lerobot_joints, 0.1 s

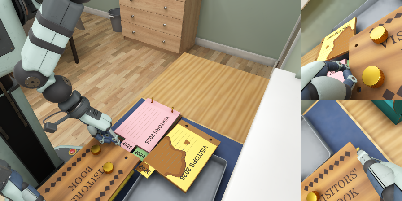R joints 114 45 46 129 27 15 68, 436 -79 152, 19 90 -40, 32 -44 -84, 26, tips 46 87 62, 22 121 81, 4 129 85, -15 122 81. L joints 112 -8 47 125 71 21 71, 392 78 82, 0 -8 -100, -86 -51 4, 0, tips 27 -66 79, 24 -92 102, 4 -34 54, -8 -31 49. Torso joints 732. Base. Camera 717 -154 595, -40 61 -68, 84 55 1
{"right_j1.pos": 113.9, "right_j2.pos": 45.5, "right_j3.pos": 46.2, "right_j4.pos": 128.7, "right_j5.pos": 26.7, "right_j6.pos": 15.5, "right_j7.pos": 67.5, "right_grip.pos": 32, "right_thumb_x.pos": 46.5, "right_thumb_y.pos": 87.1, "right_thumb_z.pos": 62.0, "right_index_x.pos": 22.1, "right_index_y.pos": 121.4, "right_index_z.pos": 80.7, "right_middle_x.pos": 3.5, "right_middle_y.pos": 129.4, "right_middle_z.pos": 84.9, "right_ring_x.pos": -15.0, "right_ring_y.pos": 122.5, "right_ring_z.pos": 81.1, "left_j1.pos": 112.5, "left_j2.pos": -8.3, "left_j3.pos": 46.7, "left_j4.pos": 124.6, "left_j5.pos": 70.5, "left_j6.pos": 21.5, "left_j7.pos": 71.1, "left_grip.pos": 0, "left_thumb_x.pos": 27.3, "left_thumb_y.pos": -65.7, "left_thumb_z.pos": 79.4, "left_index_x.pos": 24.0, "left_index_y.pos": -92.4, "left_index_z.pos": 102.1, "left_middle_x.pos": 4.4, "left_middle_y.pos": -33.7, "left_middle_z.pos": 53.9, "left_ring_x.pos": -8.1, "left_ring_y.pos": -31.3, "left_ring_z.pos": 49.2, "t1.pos": 731.5, "forward.pos": 0.0, "left.pos": 0.0, "turn_left.pos": 0.0}

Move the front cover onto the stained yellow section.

{"right_j1.pos": 110.3, "right_j2.pos": 37.3, "right_j3.pos": 50.1, "right_j4.pos": 122.2, "right_j5.pos": 24.4, "right_j6.pos": 14.7, "right_j7.pos": 72.5, "right_grip.pos": 14, "right_thumb_x.pos": 46.6, "right_thumb_y.pos": 87.1, "right_thumb_z.pos": 62.0, "right_index_x.pos": 22.2, "right_index_y.pos": 122.5, "right_index_z.pos": 79.9, "right_middle_x.pos": 3.5, "right_middle_y.pos": 115.5, "right_middle_z.pos": 97.9, "right_ring_x.pos": -14.9, "right_ring_y.pos": 110.7, "right_ring_z.pos": 92.6, "left_j1.pos": 113.3, "left_j2.pos": 0.0, "left_j3.pos": 42.4, "left_j4.pos": 123.7, "left_j5.pos": 64.4, "left_j6.pos": 27.1, "left_j7.pos": 58.4, "left_grip.pos": 0, "left_thumb_x.pos": 27.2, "left_thumb_y.pos": -65.0, "left_thumb_z.pos": 80.2, "left_index_x.pos": 34.0, "left_index_y.pos": -79.4, "left_index_z.pos": 104.1, "left_middle_x.pos": 4.4, "left_middle_y.pos": -32.8, "left_middle_z.pos": 54.3, "left_ring_x.pos": -8.0, "left_ring_y.pos": -31.3, "left_ring_z.pos": 49.9, "t1.pos": 732.1, "forward.pos": 0.0, "left.pos": 0.0, "turn_left.pos": 0.0}
